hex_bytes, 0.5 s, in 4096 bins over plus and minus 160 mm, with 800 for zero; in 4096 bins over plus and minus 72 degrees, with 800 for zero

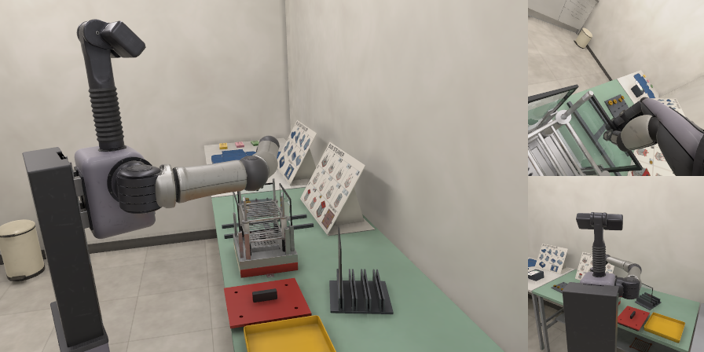R -58 491 1470, -5 100 6, -34 -7 94, 0, tips 12 32 104, 16 45 106, 2 43 104, -10 41 102. Base. Camera 1503, -2 29 96, 100 6 0

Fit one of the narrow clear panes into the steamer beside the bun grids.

7D874C5B67FE7FA880C6D80077F7FA8068B87EB7FD8978037EF8B180F800800800
